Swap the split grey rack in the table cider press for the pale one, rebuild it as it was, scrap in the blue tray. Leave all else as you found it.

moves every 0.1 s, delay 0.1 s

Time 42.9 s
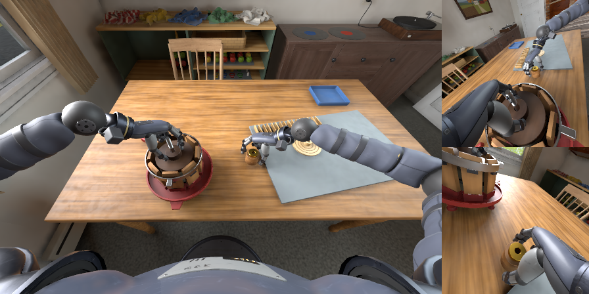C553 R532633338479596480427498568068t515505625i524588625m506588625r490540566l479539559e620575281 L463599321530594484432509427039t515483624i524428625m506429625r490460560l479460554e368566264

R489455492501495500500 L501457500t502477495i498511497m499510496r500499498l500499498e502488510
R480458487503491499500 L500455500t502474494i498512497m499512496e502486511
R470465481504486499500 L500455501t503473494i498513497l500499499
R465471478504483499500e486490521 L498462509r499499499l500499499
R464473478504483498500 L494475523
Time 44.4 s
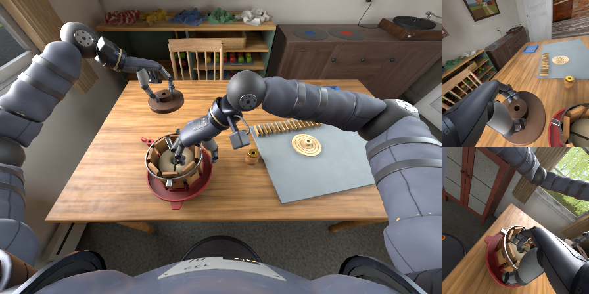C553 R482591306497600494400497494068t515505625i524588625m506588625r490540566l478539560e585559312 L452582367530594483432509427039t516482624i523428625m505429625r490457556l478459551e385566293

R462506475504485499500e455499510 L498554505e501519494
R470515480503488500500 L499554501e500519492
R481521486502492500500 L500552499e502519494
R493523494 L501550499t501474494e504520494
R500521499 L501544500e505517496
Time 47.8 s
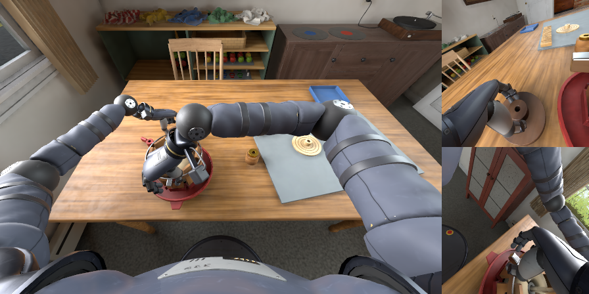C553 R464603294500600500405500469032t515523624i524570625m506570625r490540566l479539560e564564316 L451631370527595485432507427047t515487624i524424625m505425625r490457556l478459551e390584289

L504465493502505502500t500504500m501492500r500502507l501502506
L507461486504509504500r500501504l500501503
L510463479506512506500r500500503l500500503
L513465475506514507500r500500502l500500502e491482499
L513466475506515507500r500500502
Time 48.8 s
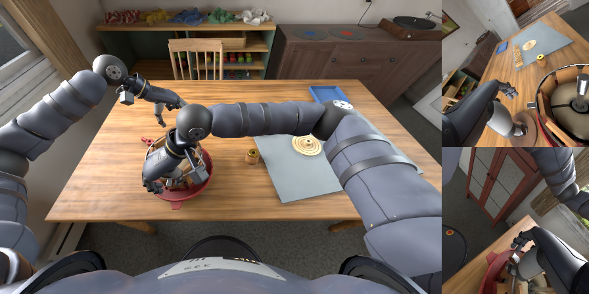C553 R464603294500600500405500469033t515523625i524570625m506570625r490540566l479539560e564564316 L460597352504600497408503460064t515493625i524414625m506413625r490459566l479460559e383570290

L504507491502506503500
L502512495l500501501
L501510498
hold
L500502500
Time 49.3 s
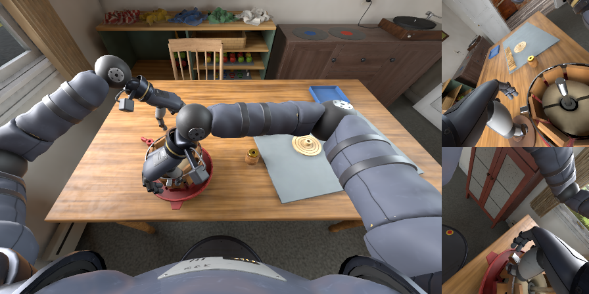C553 R464603294500600500405500469033t515523625i524570625m506570625r490540566l479539560e564564316 L462598347500600500405500469064t515493625i524414625m506413625r490459566l479461560e383570289

hold
hold
L500505500t500496500i500504500m500504500
L501510501499500499500t500489500i500512500m500512500
L501511501t500489500i500512500m500512500
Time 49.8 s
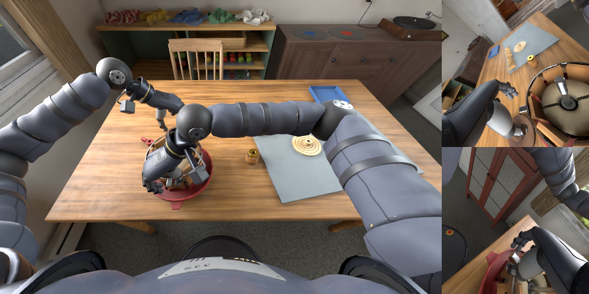C553 R464603294500600500405500469033t515523625i524570625m506570625r490540566l479539560e564564316 L462600347500600500405500469063t515492625i524415625m506414625r490459566l479461560e383571289

L500509500500500500500t500489500i500511500m500511500
Lt500496500i500505500m500505500
L500501499t500497500i500503500m500503500
Lt500500499
Lt501493499i500504499m500504499r500500499l500499499
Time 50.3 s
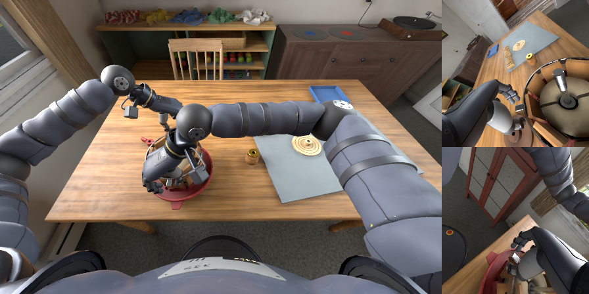C553 R464603294500600500405500469033t515523625i524570625m506570625r490540566l479539560e564564316 L462603347500600500405500469035t515479625i524429625m506429625r490459566l479461560e383572288

Rt500505500i500497500m500496500 Lt500496500i500504500m500504500r500501500l500499500
Rt500506500i500496500m500495500 Lt500496500i500504500m500505500
Rt500506500i500496500m500495500 Lt500497500i500503500m500504500
Rt500505500i500496500m500495500 Lt500496500i500504500m500505500
Rt500504500i500496500m500495500 Li500504500m500505500
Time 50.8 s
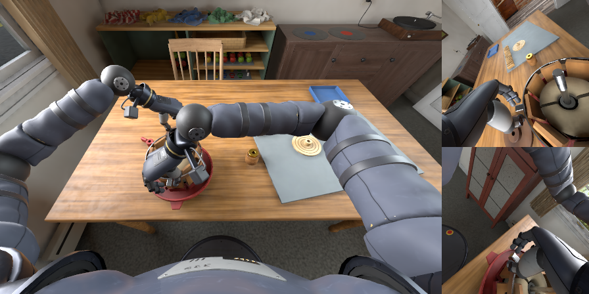C553 R464603294500600500405500469022t515529625i524566625m506565625r490540566l479539560e564564316 L462603347500600500405500469024t515473624i524435625m506435625r490460566l479460560e383573288

Rt500504500i500496500m500495500 Lt500497500i500504500m500505500
Rt500505500i500496500m500495500 Lt500496500i500504500m500505500
Rt500505500i500496500m500495500 Li500504500m500505500
Rt500500499i500496500m500495500 Lt500496500i500504500m500505500
Rt500499499i500496500m500500499 Lt500496500i500505500m500505500
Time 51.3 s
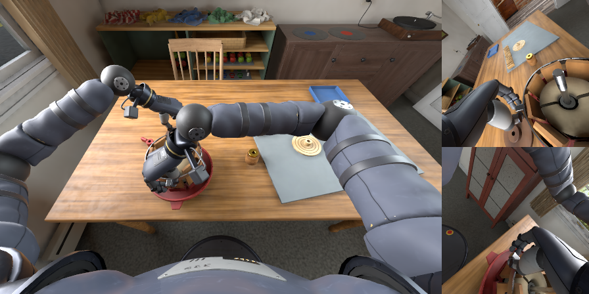C553 R464603294500600500405500469011t515534625i524560625m506559626r490540566l479539560e564564316 L462603347500600500405500469011t515468624i524441625m506443625r490460566l479460560e383572288

Ri500495500m500500499 Lt500496500i500501500m500505500
Ri500495500 Lt500497499i499502499m500501499
Ri500495500 Lt501491497i499505498m500502498r500499498l500500498
Ri500496500 Lt501488496i499507498m500503498r500500497
Rt500505499i499498499m500497499r500500499l500500499 Lt501489497r500500497l501500497
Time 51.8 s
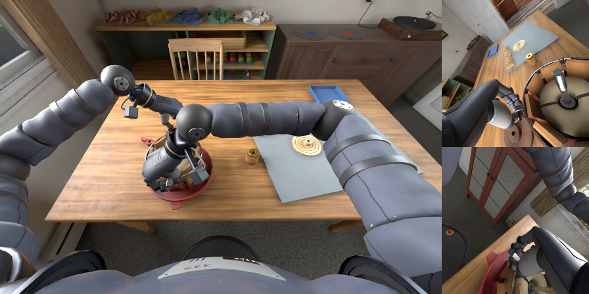C553 R464603294500600500405500469009t515532624i524554626m506559625r490540566l479539560e564564316 L462603347500600500405500469006t515465624i524442625m506448624r490460565l479460559e383572288

Rt501508498i499498498m500496498r500500497l501500497 Li498508497r500500497
R500499500t501508498m500496498 L500499500t501490497i498509497r500500497l501499498
R500494500t501509498i499497499m500495498r500500497l501500497 L500494500t501489497r500500497l500500498
R500486500t501510497m499494497r500500497l501500497 L500487500r500500497l500500498
R501476500i499496498 L501477500
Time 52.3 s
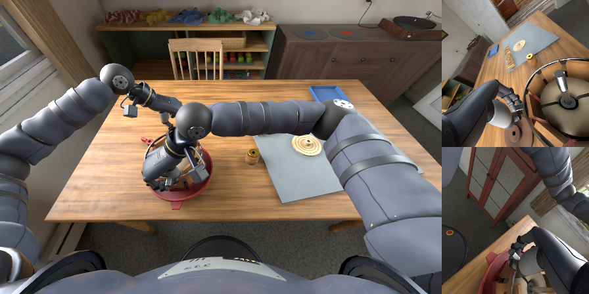C553 R464602294500600500405500469006t515535624i523553625m507558625r490540563l479539556e564564316 L462602347500600499405500469004t515464624i524442626m506449624r490460561l479460555e383572288

R502468501t500510497i499495498m499492497r500500497l500500498 L502468501i498510497r500499497l500499498
R507462506500499500500t500511496i499495498l500500498 L505460506500499500500t501488496i497511496m499502499l500499498e507482514
R513459513500497500500t501513496m500491497r499500497l500500498 L509458513500498500500t502486495i497512496m499503499l500499498e512480519
R521460521500496500500t501515495i499495498m500490495l500501498 L514460520500496500500t502484494i497513495m500503499r499499499l500499498
R526465526500496500500i499496499r500501498 L518465525500496500500
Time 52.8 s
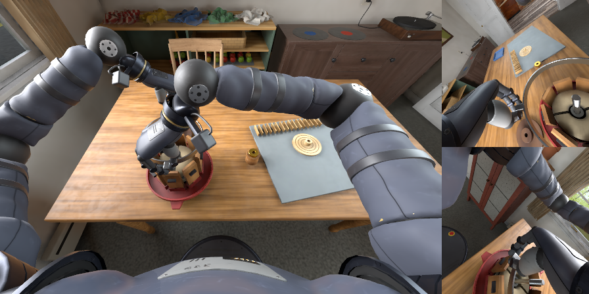C553 R468583298500600500406500466004t515536624i523551624m506558626r490540559l479539553e566555317 L465583351501600500406500467003t515464624i524442626m506450623r490459557l478459552e387564295

R530473531500496500500m499489495l500501499 L522473530500495501500i497514495r500499499
R532480534500495500500r500501499l500501499 L524480533500495501500r500499499
R534489537500495500500e523497495 L526489535500495500500
R535498538500496499500e520500495 L526498536501495500500
R534507537500495499500r500501499l500501499e517507495 L526508535501495500500
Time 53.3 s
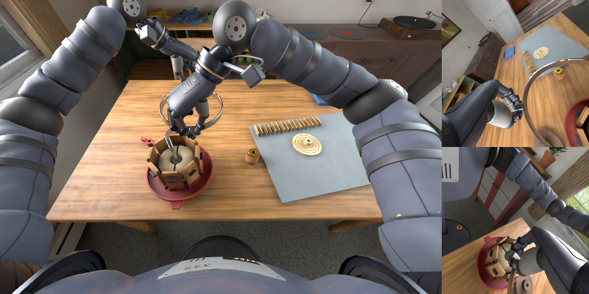C553 R485571317499600500409499458003t515536624i523550624m505558625r490541557l478541551e577551315 L477571369500600499409500458003t515464624i524442626m506450624r490458556l478458551e403556308

R532516535500495500500 L524516532501495500500
R528527529501495500500 L518528527501495500500
R523537523501495499500t500515495r499502499 L513538520501495500500
R517543517500495499500 L509545514500495500500e509517501
R513546513500496499500 L505547510500495500500i498515494m500501500r500499500
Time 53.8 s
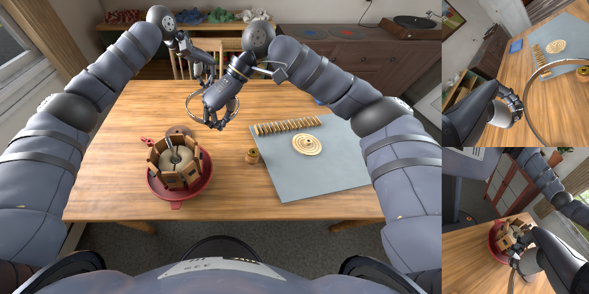C553 R501585333499600500414499449003t515536624i523550624m505558626r490543556l478542550e585559312 L487585384500600499414500449003t515464624i524442626m506450624r490458556l478458551e418558315

R511547511501496500500 L504549508501496500500
R512546511501495500500e502519495 L504549507501496500500
R512546511500496500500e501517495 L504549507500495500500
R512546511500496500500e499518495 L505549507500496500500
R511544510501496500500e497518496 L504547506500496500500
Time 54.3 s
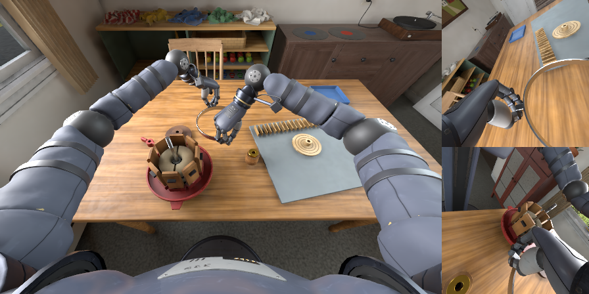C553 R507612339499600499418499442003t515536624i523550625m505558626r490543555l478542550e587571309 L490611389500600499419500442002t515464624i526442626m506451624r490457556l478458551e422570314

R509541509501497499500e496516496 L503544505501497500500
R506535506501498499500t499514495i499497499m500488494e495513497 L502538502501498500500
R503527503e496510498 L501531500
R501518501500499500500 L501521499t503484494i495515494m500500501
R500510500 L500513498
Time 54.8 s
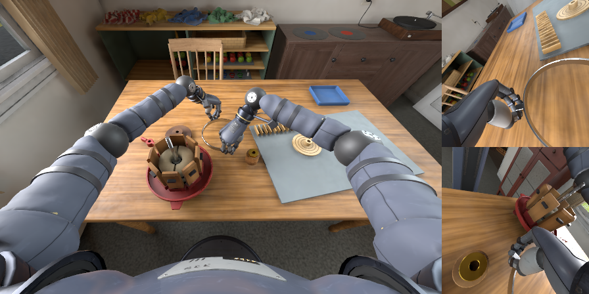C553 R511632342500600500421500438003t515536624i523551625m505558626r490543555l478542550e585579307 L491631392500600500421500438002t515464624i526442626m506451624r490457556l478458551e428578313

R500504500 L500506498
hold
hold
hold
R500500500500500499500 L499503498499499499500
R500502499500499498500 L498506497499498498500
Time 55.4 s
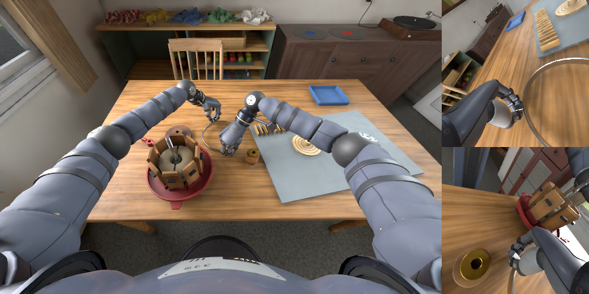C553 R511634342500600500422500438003t515536624i523551625m505558626r490543555l478542550e584581307 L491634392500600500421500438003t515464624i524442626m506451625r490457556l478458551e428580312

R500505499 L498507497
R500506500 L500506499500500499500
L501504499
hold
hold
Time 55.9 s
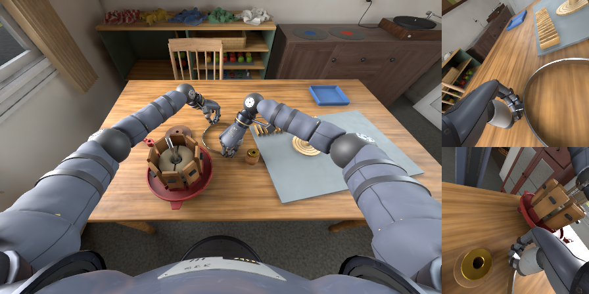C553 R512636342502600499422501437003t515536624i523551625m505558626r490543555l478542550e583581307 L491637391503600499422501437002t515464624i524442626m506451625r490457556l478458551e428582311

Rt499511496i500498499m500490495 Lt503488496i498512495
Rt500504499i500499500m500497499 L500499499t501496499i499504499
R500498500t500499500i500501500m500501500 Lt500501500i500499500m500499500
R500496500t500498500i500502500m500502500 L500497499t500502500i500498500m500498500
R500493500t500497500i500503500m500503500 L499493499t500503500i500497500m500496500
R499488500t500496500i500504500m500503500 L498487499t500504500i499496500m500495500
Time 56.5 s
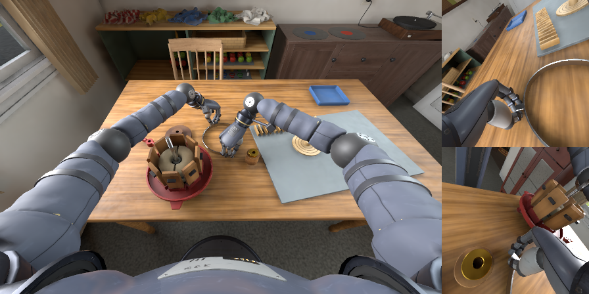C553 R512635342502600500422501437008t515534624i523553625m505561626r490543555l478542550e583581307 L491636391503600499422501437007t515466624i524439626m506449625r490457556l478458551e428582311

R497476498500502500500t500489500i501516500m500510499r500498504l501498502 L495474495500501500500t500511500i499490499m500482500r500501502l500502504
R494464495500504500500t500491500i500516500m500508499l501498505 L489464489500503500500i500491499m500481500r500502506l500501503
R488458490500509500500m501506499r500498507l500499504e509483503 L479463479500506500500t500506500i501495499m500488500r500501504l501502506e464487493
R481456486500514500500r500500504l500499506e509482502 L471468470500509500500l501501504e456489487
R477457484500517500500r500500502e507484502 L467471466500510500500r500500502l500500503
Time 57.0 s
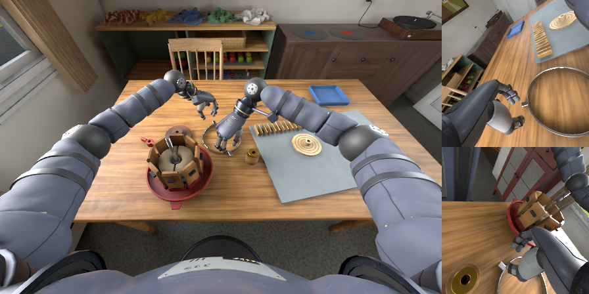C553 R507618339502600500416501445031t515524624i523570625m506570625r490541561l478540555e586576308 L484620384502600499418502442032t515476624i524430625m506429625r490459561l479461556e417577310

R476459484500518501500r500500502l501500504e504485503 L466472465500511500500l500500502
R475462482500518501500r500500502e503485503 L466472465499511500500r500500502
R472466480500518501500r500500502e497485505 L467472466499510501500r500500502
R468472478500518501500e491485507 L467472466500510501500r500500502l500500501
R467479477500517501500r500499501 L466472466500511500500
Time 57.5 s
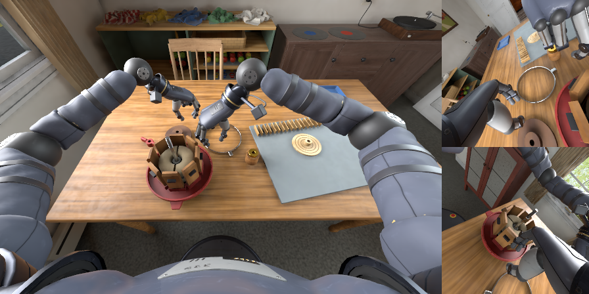C553 R493597330501600500403501476032t515523624i523570625m506571625r490541565l479539560e587567310 L466605365501600500409501459032t515477624i524430625m506430625r490459564l478461559e395572299

R471493479499514501500 L466472466499511500500r500501501
R478507484499511501500r500499501 L467472465499511500500r500501501
R488518491500506500500 L471477461499511500500r500501501
R497522497 L476483455499511501500
R500518500 L483491450500511501500
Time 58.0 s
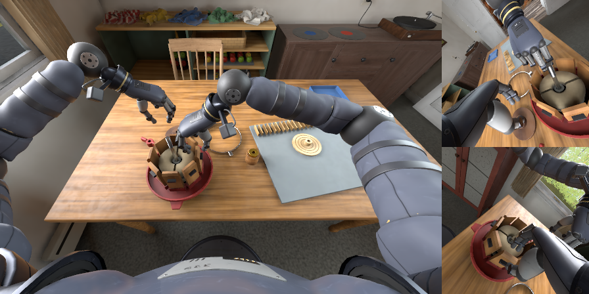C553 R481599321500600500400500496032t515523624i523570625m506571625r490540566l479539560e582565312 L449591345501600500402501479032t515477624i524430625m506430625r490460566l478461559e379566285

R501511500 L490500448500511500500e479491466
R500505500 L495511453499510500500e482494467
L498521462499508500500e488496474
L500526479
L500526493
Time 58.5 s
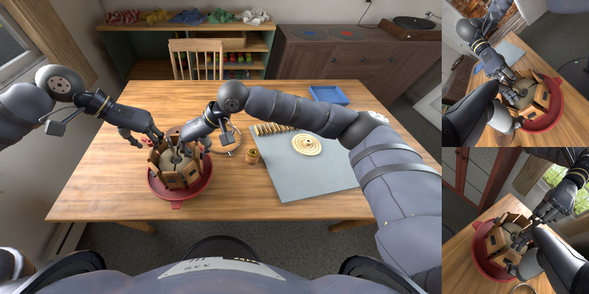C553 R481603321500600500400500496032t515523624i523570625m506571625r490540566l479539560e582568312 L445596321500600501400500496032t515477624i524430625m506430625r490460566l478461559e368562268

L500520499
L500512500
L500505500
hold
hold
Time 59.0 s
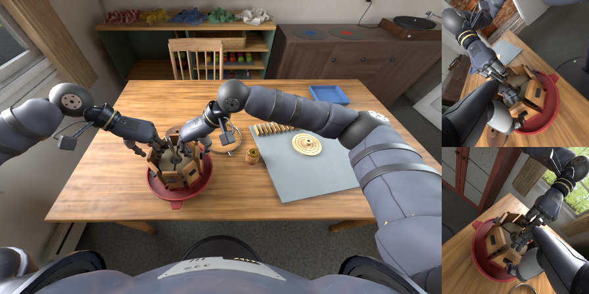C553 R481603321500600500400500496032t515523624i523570625m506571625r490540566l479539560e582568312 L445603320500600500400500496032t515477624i524430625m506430625r490460566l478461559e367564265

Rt500503500i500497500m500497500 L500500500t500496500i500503500m500503500
Rt500504500i500496500m500496500 Li500504500m500504500
Rm500496500 Lt500496500i500504500m500504500
Rt500503500i500496500m500496500 Lt500496500i500504500m500504500
Rt500503500i500496500m500496500 Li500504500m500504500
Rt500503500i500496500m500496500 Lt500496500i500504500m500504500
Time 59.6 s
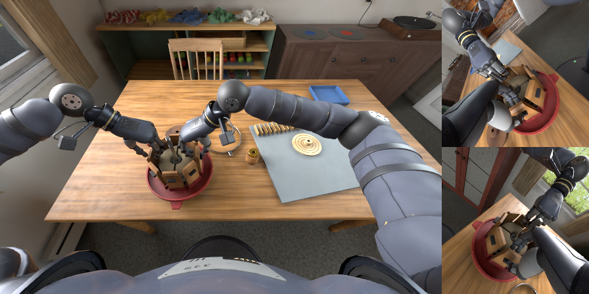C553 R481603321500600500400500496023t515528624i523565625m506565625r490540566l479539560e582568312 L445603320500600500400500496021t515471624i524435625m506435625r490460566l478461559e367564265

Rt500503500i500496500m500496500 Lt500497500i500504500m500504500
Rt500503500i500496500m500496500 Lt500496500i500504500m500504500
Rt500503500i500496500m500496500 Lt500496500i500505500m500504500
Rt500503500i500496500m500496500 Lt500496500i500505500m500504500
Rt500503500i500496500m500496500 Lt500501500i500505500m500505500
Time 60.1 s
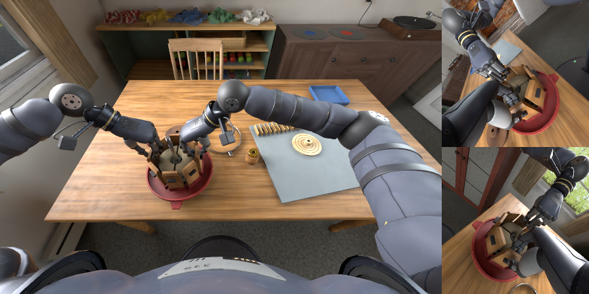C553 R481603321500600500400500496012t515532624i523559625m506559625r490540566l479539560e582568312 L445603320500600500400500496010t515466624i524441625m506441625r490460566l478461559e367564265

Rt500499500i500495500m500496500 Lt500496499i499501499m500501499
Rt500502500i500499500m500499500 Lt501489496i499503498m500502498r500499498l501500498
Rt501509497i499498498m500498498r500501498l500500498 Lt502482494i498505497m500504497r500500497
Rt502516495i499496497m500496497r500500497 Li498507498m499506497r500500497l501500497
Rt501516495i499494498m499494497r500500497l501500497 Lt502486495m499507497r500500497
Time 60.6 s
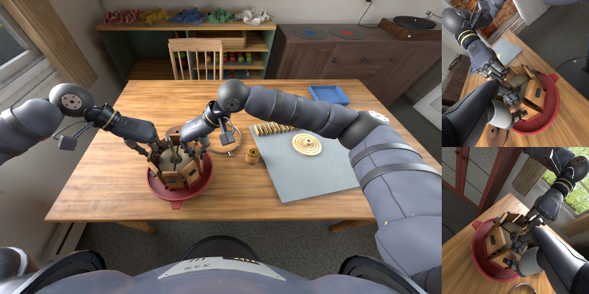C553 R481603321500600500400500496009t515534624i523557625m506557625r490540565l479540559e582568312 L445603320500600500400500496007t515464624i524442625m507442625r490460564l479461558e367564265

Ri499493498r500500497 Lr500500497l501500498
R500499499501500499500t501513496r500500497l501501498 L501499500498500501500i499508497r500500497l500500498
R500498499502500498500i499492497m500493497r500500497l500500498 L501498500497500502500r500500497l500500498
R501498500499500501500r500500497l500500498 L500498500501500500500
R501497501496500504500 L499497499505500496500t501486495r500499497l500499498
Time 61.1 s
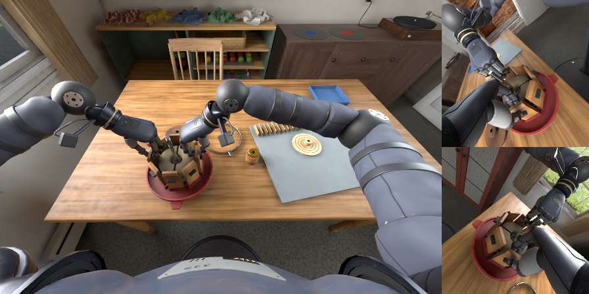C553 R481603321501600502400502496007t515535624i524557625m506557625r490540560l479540555e582567312 L445603320499600498400499496007t515465624i524443625m506442625r491460559l479461554e368564266

R501495501r500501497l500501498 L500495499503500498500
R500494499501500499500 L500494500499500501500
R499495500 L500495501r499499499l500499499
R499496500501500499500r500501499l500501498 L500496501499500501500
hold
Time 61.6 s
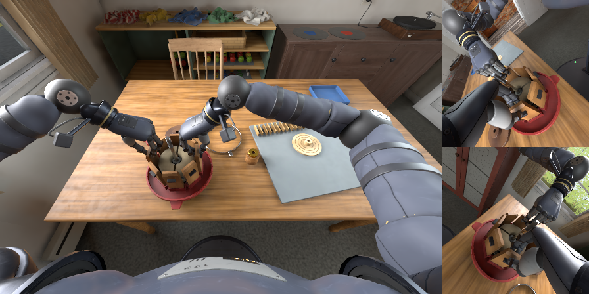C553 R481601321500600500400500496007t515535624i524557625m507557625r490541557l478541553e582567312 L445600320500600500400500496007t515465624i524443625m506442625r490459557l478459552e367563265

Lr500498499l500499499
Rr499501499
hold
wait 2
R501493500 L500494499
R502486500 L500488500
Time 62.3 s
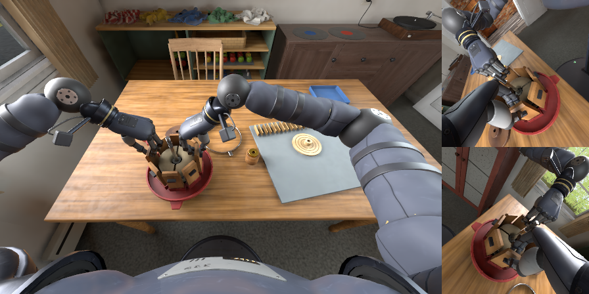C553 R481600321500600500400500496007t515535624i524557625m507557625r490542556l478542551e582566312 L445600320500600500400500496007t515465624i524443625m506442625r490457556l478458551e368563266

R506480500 L497480502
R513480500e512488498 L493477506
R527493501e526495491 L483487516
R538511501e535506484 L473501524
R539524502 L468513528
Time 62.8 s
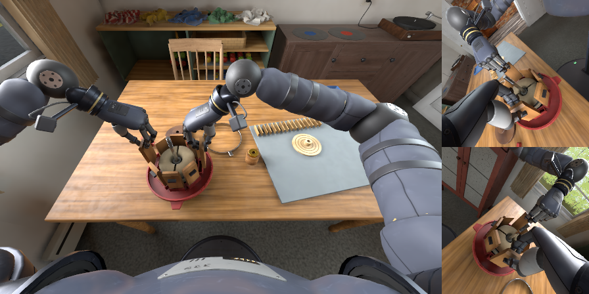C553 R488593322500600501400500496007t515535624i524557625m507557625r490542556l478542551e588563311 L441592324500600500400500496007t515465624i524443625m506442625r490457556l478458551e368562267

R532530501 L468520528
R521531500 L471525524
R511528500 L476527520
R504520500 L485526513
R502512500 L492523506
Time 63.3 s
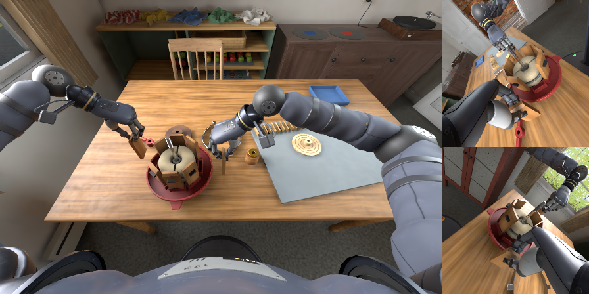C553 R502608322500600500400500496007t515535624i524557625m507557625r490542556l478542551e601571302 L424603337500600499400500496007t515465624i524443625m506442625r490457556l478458551e369565269

R501505500 L497516502
L500510500
hold
L500501500
hold
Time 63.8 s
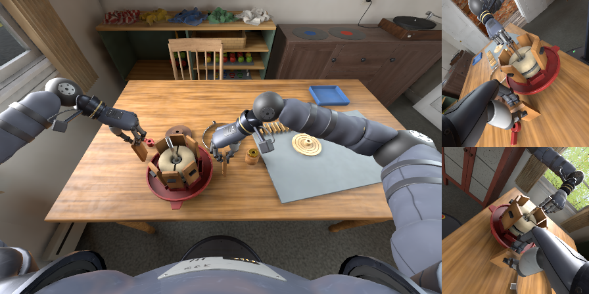C553 R503611322500600500400500496007t515535624i524557625m507557625r490542556l478542551e601572301 L423611339500600500400500496007t515465624i524443625m506442625r490457556l478458551e370568269

L500499500
R499500500
R499504500500501500500 L500501500500500499500
R499508500501502501500 L500503500500500498500
R499509500 L499505499500499498500
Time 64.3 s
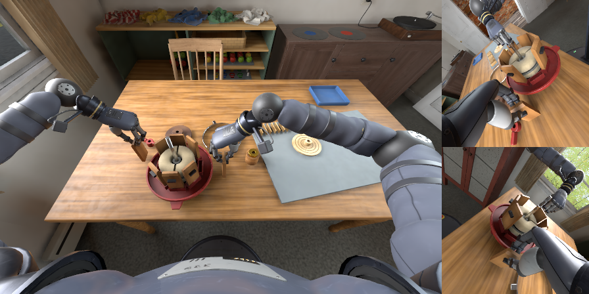C553 R502612322500600500400500497007t515535624i524557625m507557625r490542556l478542551e601573301 L422612339501600500400501496007t515465624i524443625m506442625r490457556l478458551e370568269

R500507500 L499506499
R500504499t502514495r500501500 L500506499500500499500
L501505500
R500501500
hold
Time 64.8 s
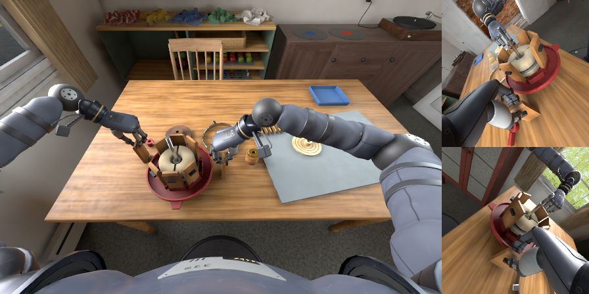C553 R502615322499600501400499498007t515535624i524557625m507557625r490543556l478542551e602574300 L422615339503600500400503495007t515465624i524443625m506442625r490457556l478458551e370569268

hold
Rt501507498i499496499m500497499 Lt501493498i499504499m500503499
Rt499500500i500499500m500499500 Lt500499500i500501500m500501500
Rt500499500i500502500m500502500 Lt500501500i500498500m500499500
Rt500498500i500503500m500503500 Lt500502500i500497500m500497500
Rt500497500i500504500m500504500 Lt500503500i500496500m500496500
Rt500492500i500509500m500509500r500499502l500499501 Lt500508500i500491500m500492500r500501502l500501501
Rt500484500i500516500m500516500r500500504l500500503 Li500492500m500492500r500504504l501502505
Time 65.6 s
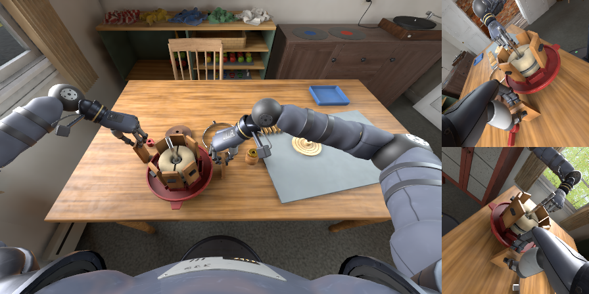C553 R502615322499600501400499498015t515531624i524561625m507561625r490543556l478542551e601574300 L422615339503600500400503495015t514468624i524438625m506438625r490457556l478458551e370569268

Rt500487500i500515500m500514500r500499503l500499503 Lt501506500i500494500r500501505l500501503
Rm500509500r501497504l501498505 Lr500501503l501501505
Rr500498504l501498504 Lr500499504l501501504
Rr500499504l500500503
Rr500500502l500500502 Lr500500503l500501502
